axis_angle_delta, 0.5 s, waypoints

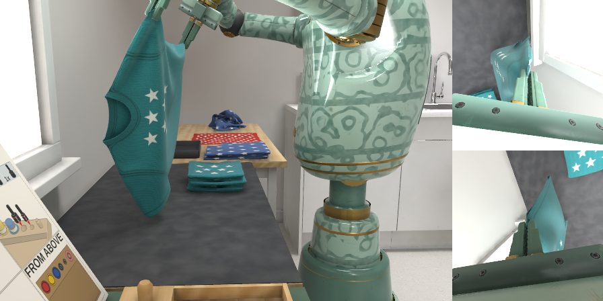R 457 -58 1245, 50 0 -87, -87 -1 -50, 3. L 458 263 1290, 49 0 -87, 86 -16 49, 4. Base. Camera 224 1143 1180, 10 -98 -20, -100 -10 -1

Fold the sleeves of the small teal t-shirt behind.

right position: -0.1 0.0 0.0; rotation: -0.09 -0.50 0.86 0.1; gripper: 0.0
left position: -0.1 0.0 0.1; rotation: 0.55 -0.12 0.83 0.6; gripper: 0.1
base: -3.4 2.9 8.4
